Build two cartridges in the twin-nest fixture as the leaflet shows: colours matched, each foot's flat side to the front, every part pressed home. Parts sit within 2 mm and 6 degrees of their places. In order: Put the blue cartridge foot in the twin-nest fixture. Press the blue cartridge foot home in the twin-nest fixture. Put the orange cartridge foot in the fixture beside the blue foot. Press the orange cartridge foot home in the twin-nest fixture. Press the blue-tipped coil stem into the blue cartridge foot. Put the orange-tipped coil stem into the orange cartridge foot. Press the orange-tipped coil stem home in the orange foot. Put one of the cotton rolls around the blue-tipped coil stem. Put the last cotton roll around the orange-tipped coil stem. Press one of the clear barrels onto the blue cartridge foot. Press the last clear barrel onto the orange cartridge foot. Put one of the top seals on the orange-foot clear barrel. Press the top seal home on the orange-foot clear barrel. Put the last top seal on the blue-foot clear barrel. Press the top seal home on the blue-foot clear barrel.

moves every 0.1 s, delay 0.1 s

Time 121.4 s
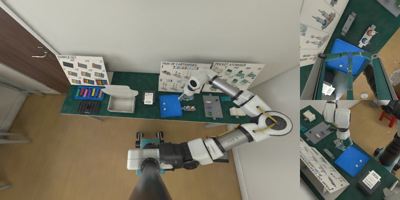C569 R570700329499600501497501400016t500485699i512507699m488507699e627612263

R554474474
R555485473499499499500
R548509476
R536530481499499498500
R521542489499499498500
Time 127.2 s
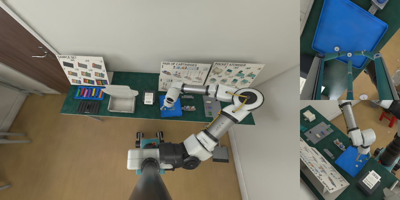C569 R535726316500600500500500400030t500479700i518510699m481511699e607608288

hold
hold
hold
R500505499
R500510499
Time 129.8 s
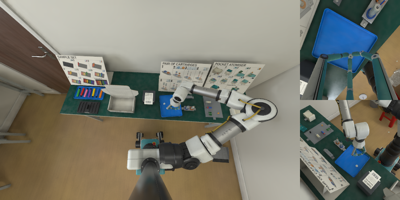C569 R549720315499600500499500400013t500489699i512507699m488507699e619612277

R556473500e537528449
R557476500e533533451
R558479500e528537455
R559483500e524542459
R558487500e519544465
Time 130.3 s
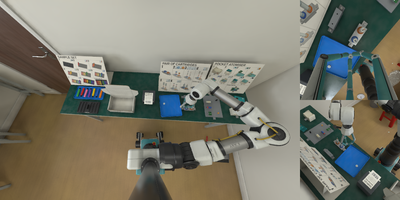C569 R575709316499600500500500400013t500489699i513507699m488507700e636625254

R552493500e514543473
R543498500m506499498
R531501500
R521502500
R510501500
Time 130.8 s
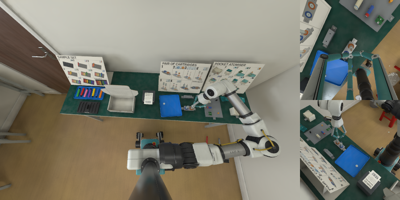C569 R595707316499600500500500400014t500489699i513507699m488507699e642643241

R504500500
hold
R499499499500500499500
hold
hold
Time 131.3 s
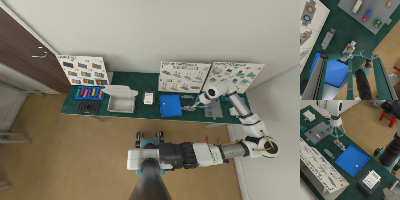C569 R597708316500600500500500400014t500489699i513507699m488507699e642645240

R498500501
R498502502
R498504502
R498505500
R499505499
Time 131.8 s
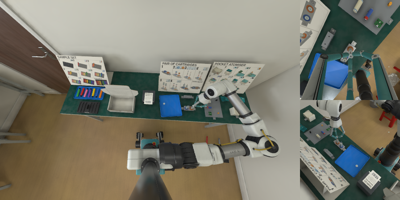C569 R597709317500600500500500400014t500489699i513508699m488507699e642644241

R499506499
R499509500
R499511500
R499512499
R499512499
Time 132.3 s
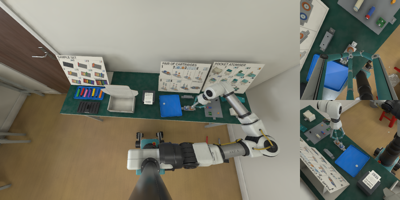C569 R597714317500600500500500400014t500489699i513508699m489508699e642645241

R499510499
R499507499
hold
hold
hold
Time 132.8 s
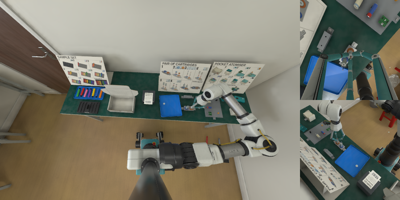C569 R597718317500600500500500400014t500489699i513508699m489508699e642646241

hold
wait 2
Rt500502500m504498499
R499498499t500501500i497499499m502499500
Rt500500499i501500500m500501500
Rt500499500i501501500m499501500
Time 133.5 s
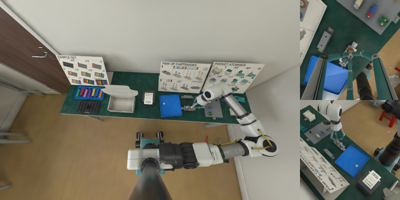C569 R597718317500600500500500400015t500489700i513508700m488508700e642646241

R499496500t500498500i502501500
R499494499t500497500i502501500m498501500
R499491498t500496500i503502500m497502500
R499491496t500493500i503502500m495502500
Ri502501500
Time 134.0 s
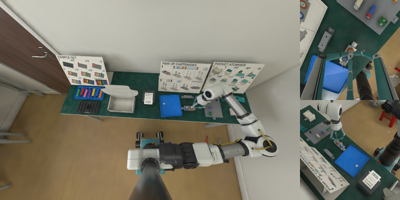C569 R597716317500600500500500400023t500484699i517510700m485510700e642646241

hold
R499498499
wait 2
R499499499t500504500i495497500m504497500
hold
R499500499t500504500i495497500m504497500
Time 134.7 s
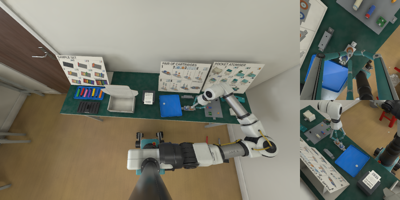C569 R597715317500600500500500400024t500482699i516509700m484509700e642647240

Rt500504500i495497500m505498500
Rt500504500i495497500m505498500
R499500499t500504500i495497500m505498500
R499501499t500504500i495497500m504497500
R499502499t500504500i495497500m504497500
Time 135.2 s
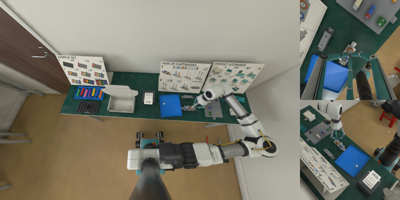C569 R597715316500600500500500400008t500488699i508505700m491506700e642647240

R499502500t500504500i495497500m504497500
R499502500t500504500m505497500
R499502500t500504501i499500500m501500500
R499503499t500502499i496498498m503498498
Rt500503498i493496497m506496497
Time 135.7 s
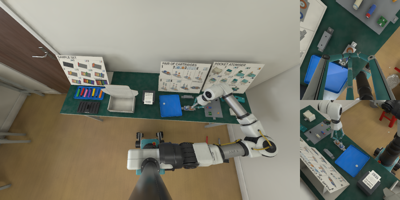C569 R597716317500600500500500400000t500493700i505503700m494504700e642647240

hold
Rm506497498
hold
hold
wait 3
R499500500t500502499i497498499m503499499
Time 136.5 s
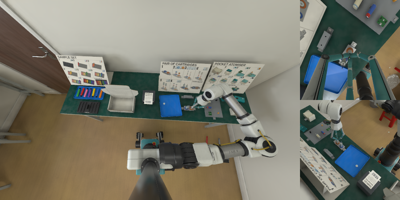C569 R597717317500600500500500400000t500493699i504502699m495503699e643647240

R499499500t500501500i500500501m500500501
Rt500499500i501500500m499500500
R499497499t500498500i502501500m498501500
R499491499t500497500i502501500m498501500
R498483499t500497500i502501500m497501500
R493473500t500492500i509505500m492504500
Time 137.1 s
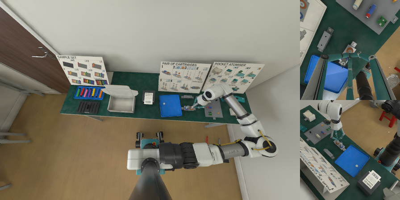C569 R597716317500600500500500400004t500490699i506504700m493504699e642647240

R486469501t500489500i512507500m489506500
R468475506e491462520
R451487509
R439500511m499501500
R437508511
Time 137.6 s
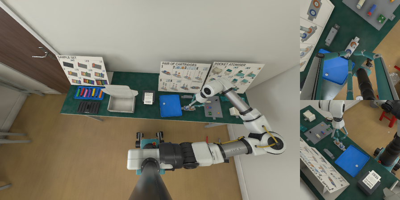C569 R587706319501600500500500400030t500479699i518511700m482510700e639633247

R437514511
R438518510
R439521511e466479550
R441523511e464486550
R442526510e461492550
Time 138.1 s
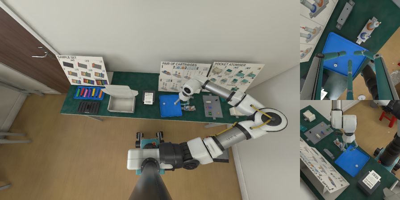C569 R560712324501600499500499400030t500478699i518511700m482510700e624613270

R445528510e460497548
R453526508e463501541
R462523506e471504532
R473517504e481509523
R482513502e492512515
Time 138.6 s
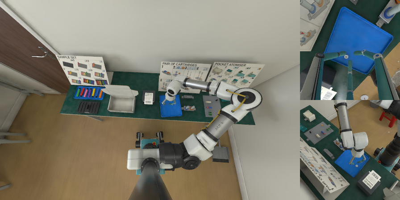C569 R538724328501600499500499400030t500478699i518511700m482510700e606609290

R491507501e498511508
Re502506502
hold
R499499499
hold
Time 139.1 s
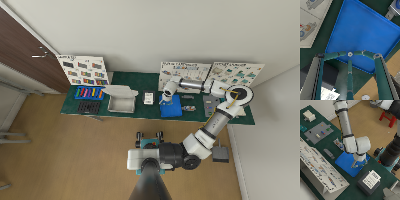C569 R533728329500600500500500400030t500478699i518511700m482510700e603612294

R499500499
R499504498
R499508498
R499510498
R499509499
R499505499
hold
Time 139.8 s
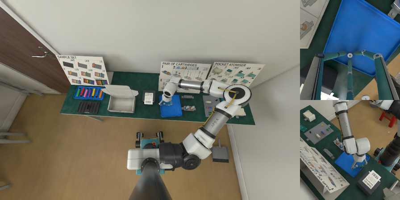C569 R533731329500600500500500400030t500478699i518511700m482510700e602613296

hold
hold
R499499499t500504500i495497500m505498500
R499500499
Rt500504500i495497500m505497500
Rt500504500i495497500m504497500
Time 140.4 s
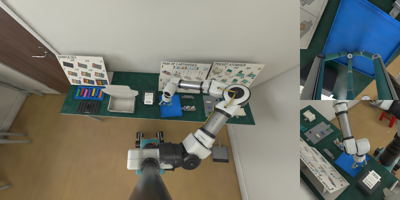C569 R533732329500600500500500400021t500482699i514508700m486509700e602614296

Rt500504500m504497500
R500498499t500504500i495497500m504497500
R500495499t500501500i497498499m503498499
R500491499t500503498i494496497m506497497
R505485497
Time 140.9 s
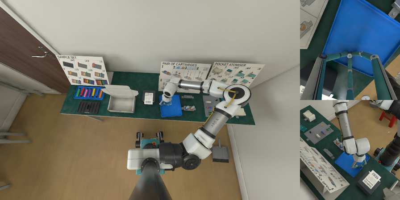C569 R534732329500600500500500400015t500484700i511506700m489507700e602613296

R512480496i495498498m505497498e520499483
R525476493t500504499
R536474491m504497499
R546473488
R552473486
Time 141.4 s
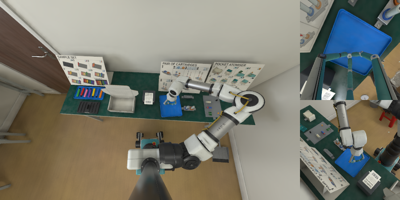C569 R544722327500600500500500400014t500485699i510506699m489506699e611612287

R556474486e546519446
R557476486e544526445
R558478486e539531446
R557480486e534535448
R550483487
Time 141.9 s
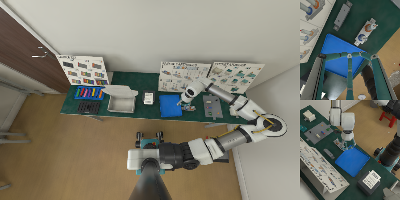C569 R569711321499600501500501400014t500485699i510506699m488506700e631620262

R541488489i496496499m505497498
R529493493
R519497495
R510499497
hold
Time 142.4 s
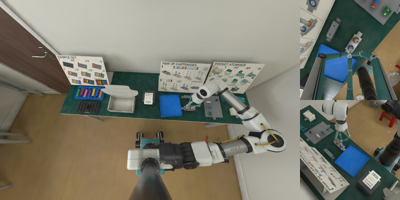C569 R584708317499600500500500400014t500485699i511506700m489506699e639633247

hold
hold
R499501499
R500503498i495498498
R500504498
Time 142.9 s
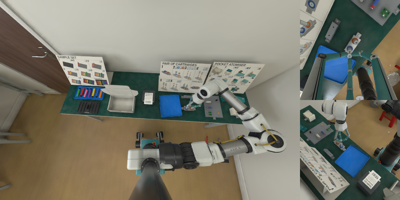C569 R585708317500600500500500400014t500485699i511506700m489506699e639634247

R500505499
R499505499
R499506499
R499509499
R499511499
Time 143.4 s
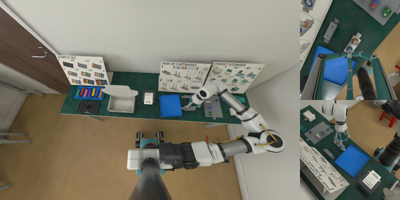C569 R586711317500600500500500400014t500485699i511506700m489506699e640635247

R499512500
R499512500
R499510499
R498507499
R499503499
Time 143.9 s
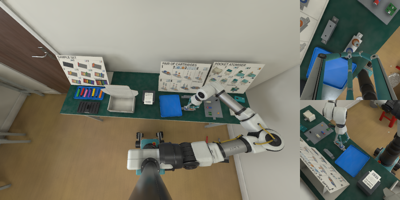C569 R586717317500600500500500400014t500485699i510506700m489506699e640636247

hold
hold
hold
Rt500502500i497497499m504497499
R499498499t500501500i499499500m501499500
Rt500499500i501500500m499500500
